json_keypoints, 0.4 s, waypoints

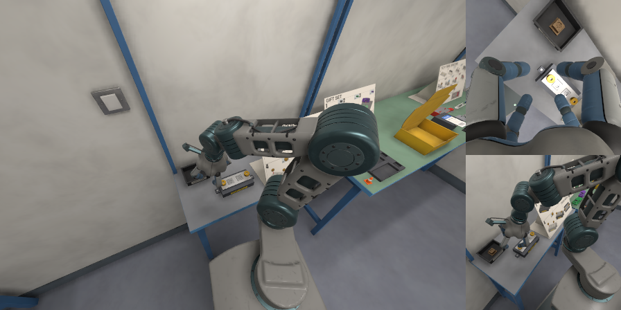R 444 136 199, 30 10 -95, 24 -97 -3, 65, tips 0 -42 157, 42 0 157, 0 42 157, -42 0 157. Base. Camera 17 146 760, 66 -15 -74, -23 -97 0
{"arm": {"points": [408.4, 123.5, 313.4, 433.8, 177.2, 200.8, 454.3, 94.9, 198.2], "thumb": [0.0, -41.7, 157.2], "index": [41.7, 0.0, 157.1], "middle": [0.0, 42.1, 157.1], "ring": [-41.9, 0.0, 156.9]}, "base": [0.0, 0.0, 0.000]}

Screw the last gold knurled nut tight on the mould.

{"arm": {"points": [409.0, 123.1, 313.9, 434.0, 177.4, 201.3, 454.7, 93.8, 198.5], "thumb": [0.0, -41.7, 157.0], "index": [42.4, 0.0, 157.0], "middle": [0.0, 42.4, 157.0], "ring": [-43.3, 0.0, 156.7]}, "base": [1.0, 0.0, 0.001]}
